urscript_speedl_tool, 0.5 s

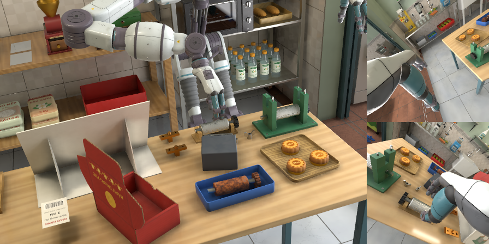R 44 856 1496, 0 100 0, 30 0 -95, 59, tips 21 18 153, 30 98 155, 6 98 155. L 611 660 1762, 0 100 0, -32 0 95, 119, tips 21 14 152, 30 -130 154, 6 -130 154. Base. Camera 959, -4 51 86, 100 9 0

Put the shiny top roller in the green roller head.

speedl(in_tool([0.002, 0.005, 0.084, 0.00, 0.00, 0.02]), a=5) # right
rq_move(149) # right
set_thumb([0.000, 0.015, -0.001]) # right
set_index([0.000, -0.013, -0.001]) # right
set_middle([0.000, -0.006, -0.001]) # right
speedl(in_tool([0.000, 0.000, 0.000, 0.00, 0.00, 0.00]), a=5) # left
rq_move(0) # left
set_thumb([0.000, 0.000, 0.000]) # left
set_index([0.000, 0.000, 0.000]) # left
set_middle([0.000, 0.000, 0.000]) # left
set_base([0.000, 0.000, 0.000])
